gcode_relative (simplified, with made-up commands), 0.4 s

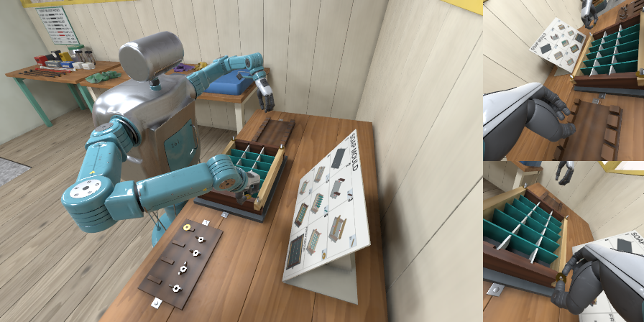R 531 -182 109, -1 0 -100, 35 94 -1, 7, tips 18 31 107, 18 61 108, 6 45 65. L 425 335 170, 0 0 -100, -82 57 0, 18, tips 15 -30 124, 21 -63 126, 4 -63 125. Base. Camera 726 -631 660, -33 71 -63, 93 37 -7

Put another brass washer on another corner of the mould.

T1 G91 G1 X19.5 Y18.6 Z-7.9 A0.0 B0.0 C0.0 S0.0
T2 G91 G1 X0.0 Y0.0 Z0.0 A0.0 B0.0 C0.0 S18.3
